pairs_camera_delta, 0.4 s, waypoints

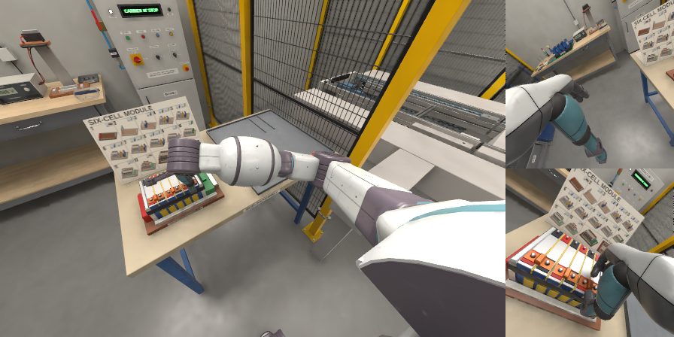R -241 55 647, 1 67 74, -49 -64 59, 19, tips 24 30 133, 25 86 135, 9 55 93. L -626 205 202, 0 69 72, 74 48 -46, 119, tips 21 14 152, 30 -130 154, 6 -130 154. Base. Head -28 46. Camera 617, 0 -70 -72

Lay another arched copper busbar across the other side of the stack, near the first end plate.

R: position x=+32 y=-29 z=-10 grip=+1 thumb thumb_x=+0 thumb_y=+0 thumb_z=+0 index index_x=+0 index_y=+1 index_z=+0 middle middle_x=+0 middle_y=+0 middle_z=+0 | L: thumb thumb_x=+0 thumb_y=+0 thumb_z=+0 middle middle_x=+0 middle_y=+0 middle_z=+0 | base forward=+0 left=+0 turn_left=+0.0
